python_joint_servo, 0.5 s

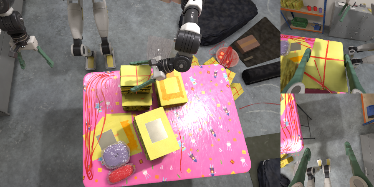R joints 170 30 -109 129 -72 13 -173, 532 -192 168, 27 0 -96, 0 -100 0, 124. L joints 145 53 -96 78 -67 56 39, 657 285 219, -5 -81 -59, -100 5 1, 119. Torso joints 226. Camera 1030 245 1035, -33 7 -94, 10 99 4
right.servo_j([2.963, 0.531, -1.897, 2.258, -1.261, 0.223, -3.012])
right.gripper.move(0.124)
left.servo_j([2.527, 0.929, -1.684, 1.367, -1.171, 0.975, 0.680])
left.gripper.move(0.119)
torso.move(0.226)

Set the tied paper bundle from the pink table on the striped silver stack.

left.servo_j([2.526, 0.928, -1.683, 1.365, -1.172, 0.976, 0.682])
left.gripper.move(0.124)
